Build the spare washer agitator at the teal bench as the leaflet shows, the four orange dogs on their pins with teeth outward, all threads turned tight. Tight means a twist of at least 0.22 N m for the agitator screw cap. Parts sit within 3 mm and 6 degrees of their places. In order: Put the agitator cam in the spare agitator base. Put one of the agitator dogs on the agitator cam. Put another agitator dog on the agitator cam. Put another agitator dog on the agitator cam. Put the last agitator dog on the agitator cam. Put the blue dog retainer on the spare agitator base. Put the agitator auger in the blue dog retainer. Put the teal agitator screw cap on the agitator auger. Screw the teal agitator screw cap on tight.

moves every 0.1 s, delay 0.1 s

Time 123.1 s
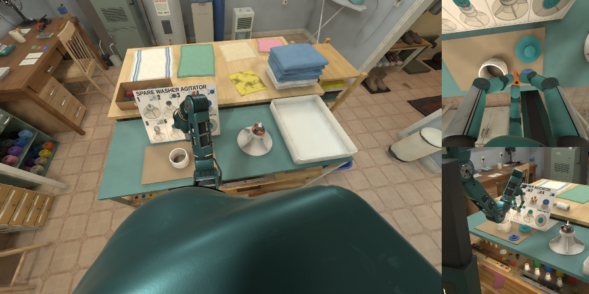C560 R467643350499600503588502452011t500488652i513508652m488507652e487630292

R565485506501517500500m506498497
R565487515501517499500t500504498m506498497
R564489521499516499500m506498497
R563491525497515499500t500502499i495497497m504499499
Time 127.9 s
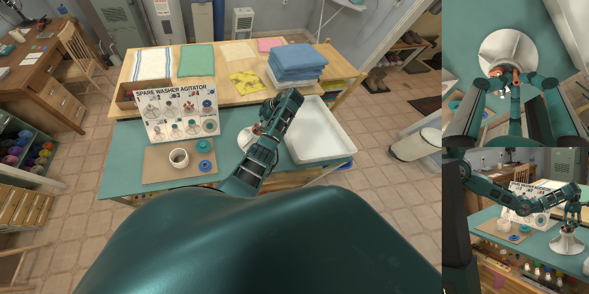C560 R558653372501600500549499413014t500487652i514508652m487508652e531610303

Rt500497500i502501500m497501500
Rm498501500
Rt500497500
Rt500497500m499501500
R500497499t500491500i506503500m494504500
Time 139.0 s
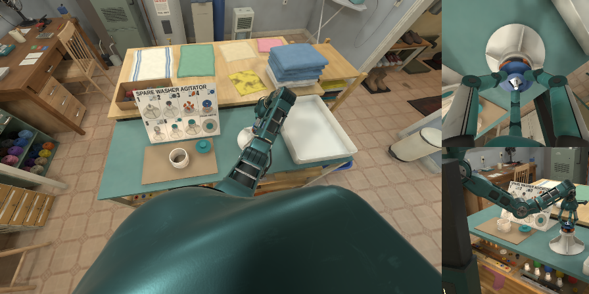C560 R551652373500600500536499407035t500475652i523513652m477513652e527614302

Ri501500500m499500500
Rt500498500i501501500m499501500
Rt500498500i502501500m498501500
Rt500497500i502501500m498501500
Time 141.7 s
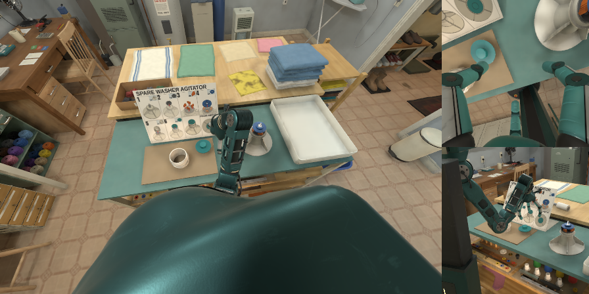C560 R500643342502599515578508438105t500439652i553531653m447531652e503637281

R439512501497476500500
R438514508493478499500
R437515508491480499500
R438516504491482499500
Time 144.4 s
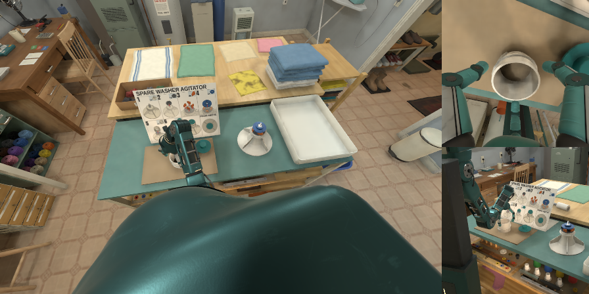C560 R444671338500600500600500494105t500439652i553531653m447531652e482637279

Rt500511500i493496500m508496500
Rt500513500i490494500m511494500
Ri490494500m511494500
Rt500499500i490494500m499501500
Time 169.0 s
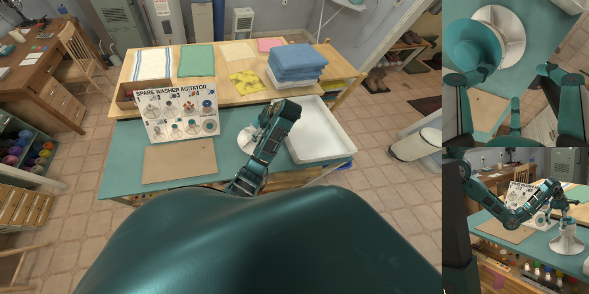C560 R549643352500600501510501401083t500450652i543525652m457525652e523626290

R491503531t500500501
R505503532
R516503528t500497501
R526503518
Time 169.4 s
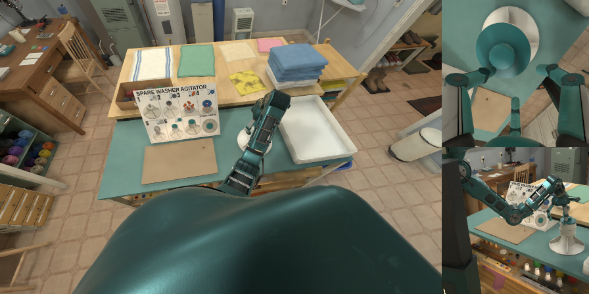C560 R545643363500600501510501401081t500453652i543525652m457525652e522622297

R532503508t500496500
R533503495
R529503483t500497501
R519503473t500498501
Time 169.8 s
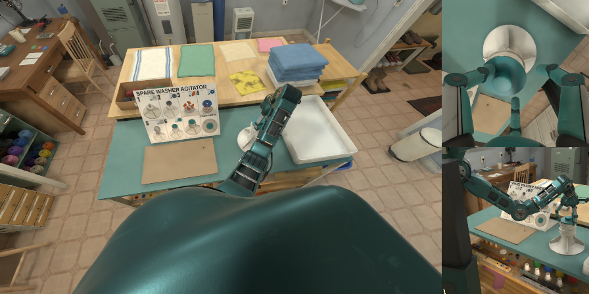C560 R558643366500600501511501401084t500449652i543525652m457525652e529616298

R508503468
R494503468t500502500
R483503472t500503500
R473503481t500504500
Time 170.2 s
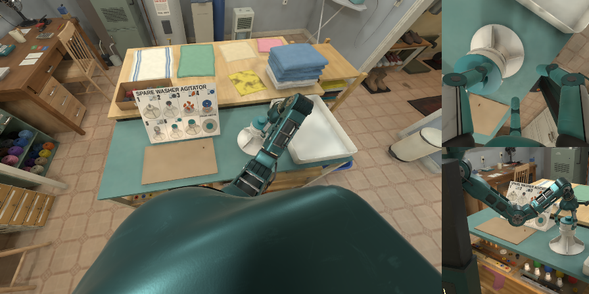C560 R560644356500600502510502401086t500446653i543525652m457525652e529621292

R468503492t500504500
R467503505
R471503517t500503499
R481503526
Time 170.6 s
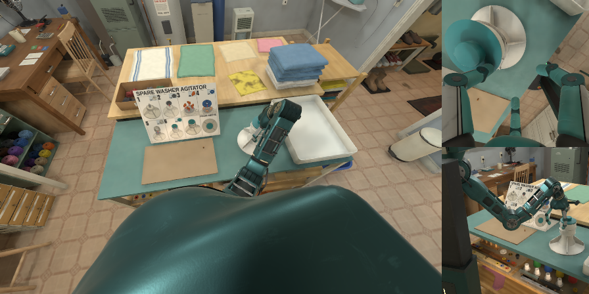C560 R549644352500600502510502401084t500449653i543525652m457525652e523626289

R491503531t500501500
R505502531
R516502528t500497501
R527503519
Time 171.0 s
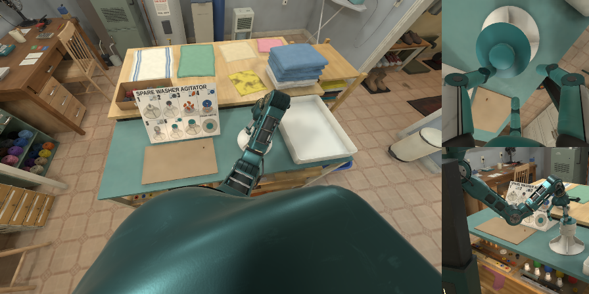C560 R545644363500600501510501401081t500453652i543525652m457525652e522622296

R532503508t500496501
R532503494
R528503483
R519503474t500498500
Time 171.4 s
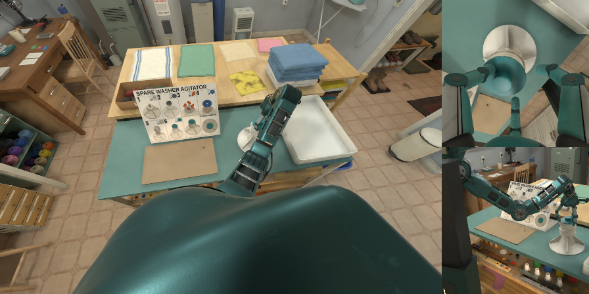C560 R557644367500600501511501401083t500450653i543525652m457525652e528616299

R509503468
R495503468t500501500
R483502472t500503500
R473502481
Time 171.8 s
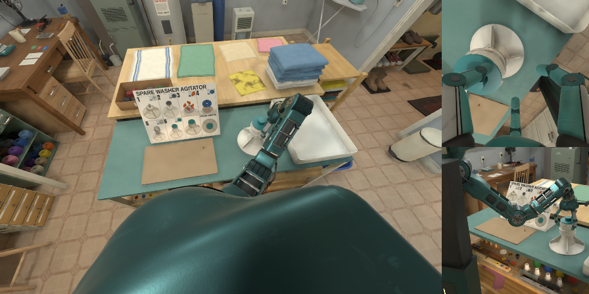C560 R561644356500600502511502401085t500446653i543525652m457525652e529621292

R467502492t500504500
R467502505
R472503517
R482503526t500501500
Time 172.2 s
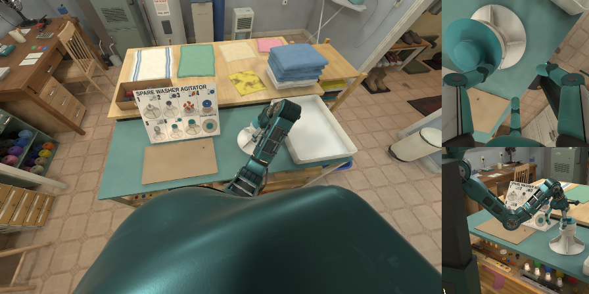C560 R549644352500600501510501401083t500450652i543525652m457525652e523627289

R491503531
R504503531
R516503528t500497500
R526503519t500497501
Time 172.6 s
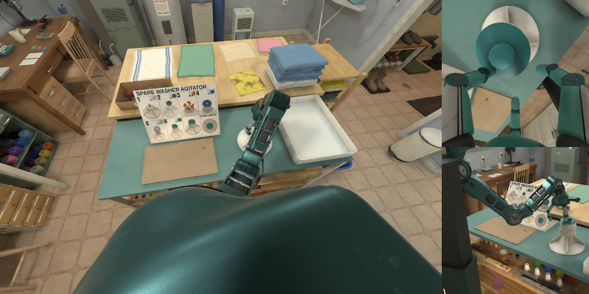C560 R545644363500600501510501401081t500453652i543525652m457525652e522622296

R531503508t500496501
R528503499
R521502494t500497501
R511498496
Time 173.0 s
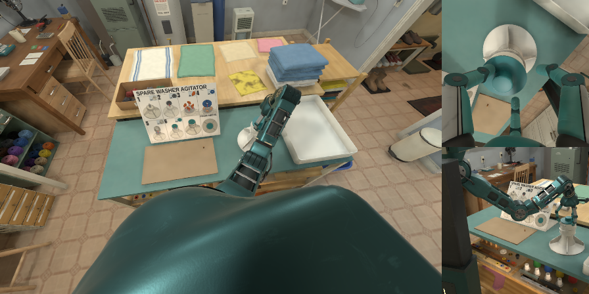C560 R556644368500600501511501401083t500450653i543525652m457525652e528616299

R502495499t500498500
R487495504t500500499
R477497507t500501499
R481499505
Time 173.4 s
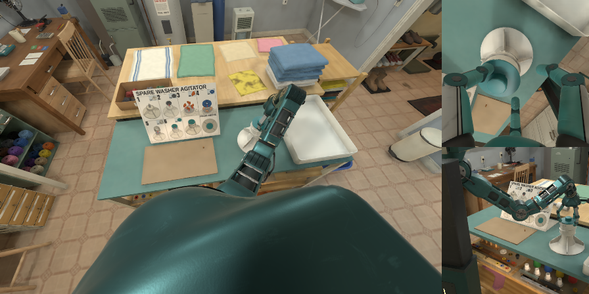C560 R556643367500600500510500401084t500448653i543525652m457525652e528615299

Rt500501500
R499500500
hold
Rt500503500i498499500m502499500
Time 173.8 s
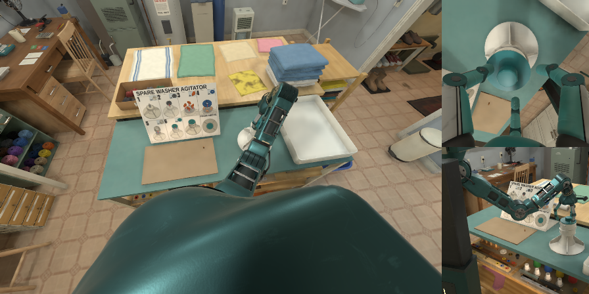C560 R552642368500600500510500401083t500449652i543525652m457525652e526616300

Rt500508500i493496500m507496500
R499501501500498500500t500512500i490494500m510494500
R499501504500488500500t500512500i490494500m510494500
R499501508500477500500t500512500i490494500m510494500
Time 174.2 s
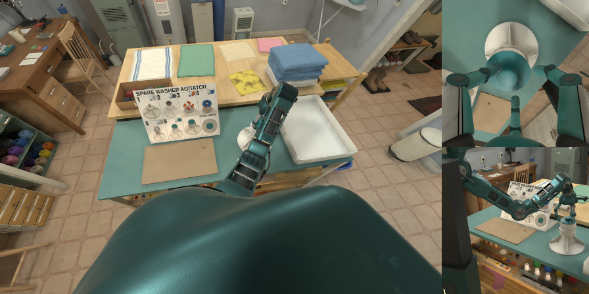C560 R552643369500600500513500401067t500458652i536521652m464521652e526615300

R499500510500472500500t500501500i498499500m502499500
R499500509500471500500t500510497i487492496m513492496
R499500506500471500500t500520493i476486489m525486489
R499500502500471500500t500504501i497498501m503498501
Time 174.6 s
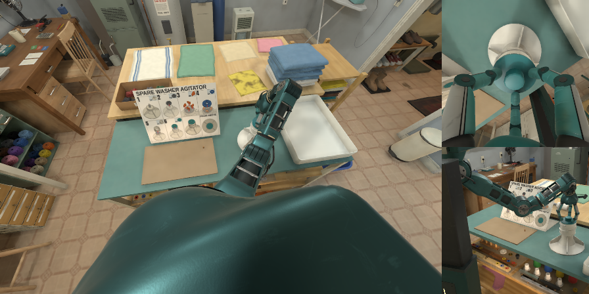C560 R551643372500600500551499414045t500468651i526515651m474515651e529609304

R500499500500471501500t500499501i500500501m500500501
R500499500500470501500t500501500i494497499m505497499
R500501501500470500500t500497501i503502501m496502501
R500501501500471500500i504502502m495503502
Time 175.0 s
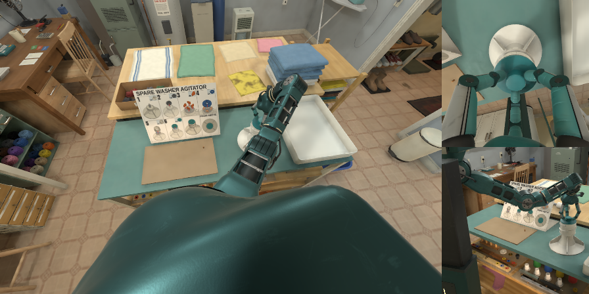C560 R551643372500600500579500438036t500472651i523513651m478513651e532603307

R499500501500471500500i505503502m494504502
R499499500500473500500t500501501i500500501m500500501
R499499499500482500500t500508500i493496500m506496500
R500500499t500502499i496498499m503498499
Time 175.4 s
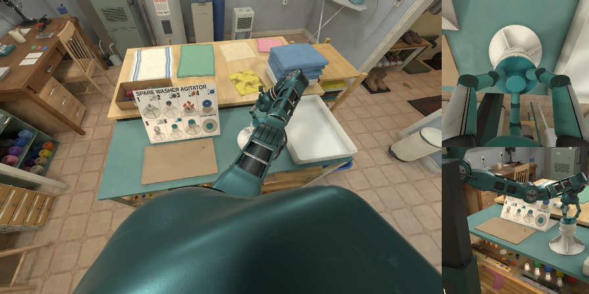C560 R551643372500600500597500475044t500470652i526515652m474515652e534593312

Rt500511496i486492494m514492494
R500500500t500503500i500500499m499500500
Rt500498501i499500500m499500501
Rt500507497i487493495m512493495
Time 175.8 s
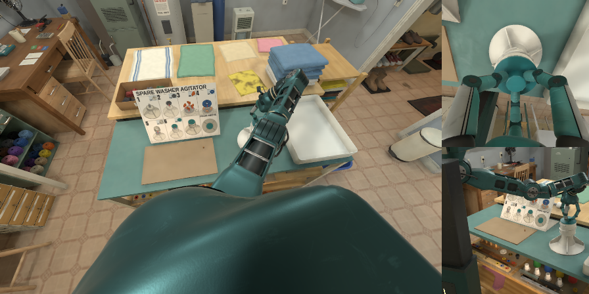C560 R551643372500600500598500481034t500476652i523513652m478513652e535591312

Rt500517492i475486487m525486487
Rt500520490i473484484m526485484
R500502500t500518491m525486485
R500504500500503500500t500518491
R500504500500519500500t500519490i473484483m527485483
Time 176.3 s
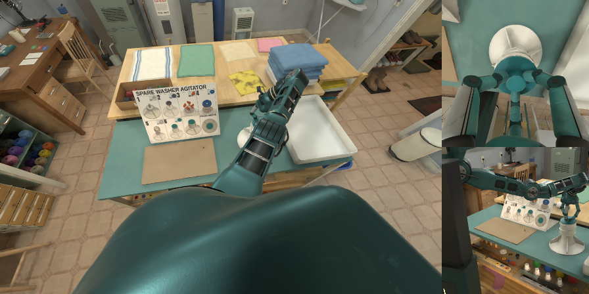C560 R551643372500600500598500481031t500477651i521512651m479512651e535591312

R500504500500537500500t500521489i471483481m529483481
R500504500500549500500m529484482
R500504500500553500500
R500504499500554501500
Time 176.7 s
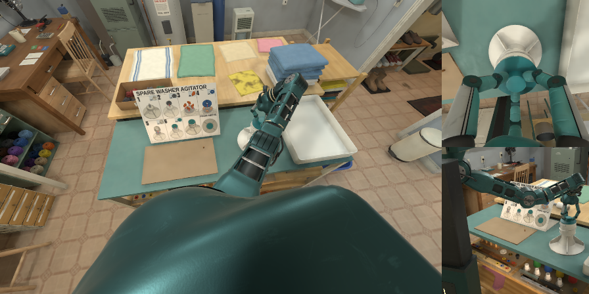C560 R551643373501600500581499441030t500478651i521512651m479512651e532602308

R500504499500554501500
R499504499500555500500
R499504499500553500500
R499504499500537500500
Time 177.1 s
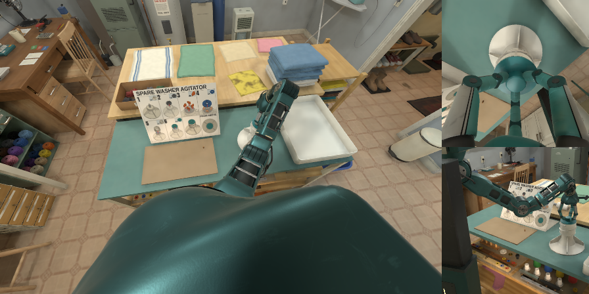C560 R551643373500600500517500402030t500478651i521512651m479512651e526613303

R499503499500517500500
hold
hold
R499501499t500518492i475485485m525486486
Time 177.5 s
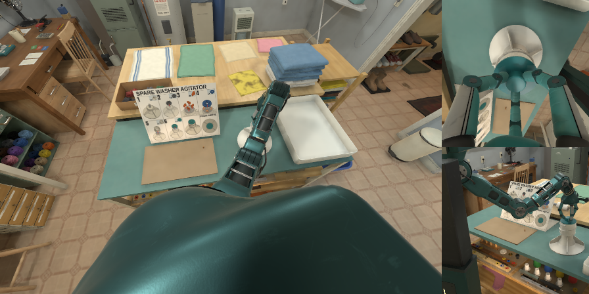C560 R551643373500600500484500401030t500478651i521512651m479512651e523615302

R499498499t500508497i489493495m511494495
Rt500499500i500500501m500500501
R499498499500497500500i501500500m499500500
R499499499500479500500t500499500i501501500m499501500
